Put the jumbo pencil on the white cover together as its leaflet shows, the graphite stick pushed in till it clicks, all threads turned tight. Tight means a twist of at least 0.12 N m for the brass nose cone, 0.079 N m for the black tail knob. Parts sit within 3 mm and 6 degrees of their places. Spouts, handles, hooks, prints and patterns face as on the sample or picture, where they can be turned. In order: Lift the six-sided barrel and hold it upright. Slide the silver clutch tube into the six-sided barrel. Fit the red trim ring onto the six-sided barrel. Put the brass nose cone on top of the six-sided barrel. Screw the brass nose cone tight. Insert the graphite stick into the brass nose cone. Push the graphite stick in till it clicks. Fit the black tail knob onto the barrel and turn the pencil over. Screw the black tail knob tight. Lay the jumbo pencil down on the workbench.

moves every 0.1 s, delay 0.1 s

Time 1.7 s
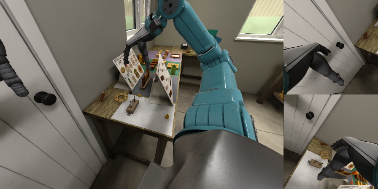C538 R493543354499600500416499555096t515488623i521606624m504606625e570540342 L432529295499600500584501445096t515512623i521394624m504394625e420504219 E443538

R500479500e503475498 L500478501e504483499
R500478500e503474498 L500478501e504483499
R500477500e503473497 L499477500e504482499
R500477500e503472497 L500477500e504481498
R499478500e503472497 L500478500e504481499
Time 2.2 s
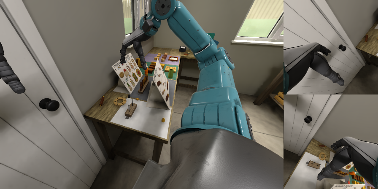C538 R489543356499600500416499555096t515488623i521606624m504606625e568538343 L427529297499600500584501445096t515512623i521394624m504394625e419507222 E443538

R499478501e503472497 L499479500e504482499
R500478501e503473497 L499479500e503483499
R500478500e503473497 L499478500e504482500
R500478500e503472497 L500477501e504482500
R500476500e502471497 L500477501e504482501
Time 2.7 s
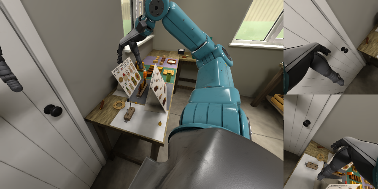C538 R485544359499600500416499555096t515488623i521606624m504606625e566536344 L424530300499600500584501445096t515512623i521394624m504394625e418509224 E443538

R500477500e502472498 L500478500e504482501
R499477500e502471497 L499477500500500499500e504483501
R499480501e502473497 L499479501e503485501
R500482501500500499500e503475498 L500482501e502486501
R500485500e503477498 L500485500e500487501
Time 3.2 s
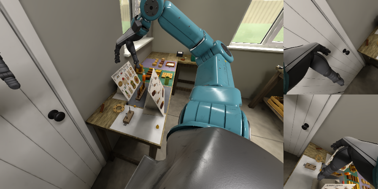C538 R482544361499600500416499555096t515488623i521606624m504606625e565532344 L420530302500600500584500445096t515512623i521394624m504394625e417512227 E443538

R500488500e503482498 L500489500e500493501
R499493500e503489498 L499494500e501499504
Re501495499 Le501503503
hold
hold
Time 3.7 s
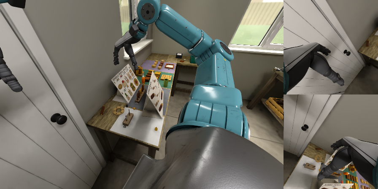C538 R480546362500600500416500555096t515488623i521606624m504606625e564533344 L419532303500600500584500445096t515512623i521394624m504394625e416517228 E443538

hold
hold
hold
B500500498
B502499492
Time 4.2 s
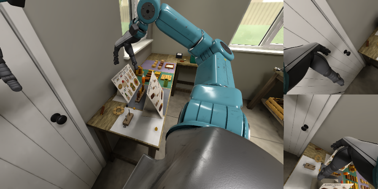C538 R480546362500600500416500555096t515488623i521606624m504606625e564532344 L419532303500600500584500445096t515512623i521394624m504394625e416517228 E443538

B503498485
B505497477
B506497470
B508496463
B509495456
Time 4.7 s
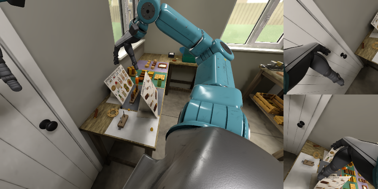C538 R480546362500600500416500555096t515488623i521606624m504606625e563532345 L419532303500600500584500445096t515512623i521394624m504394625e416516227 E443538

B510494450
B511493444
B513492439
B514491434
B514491429
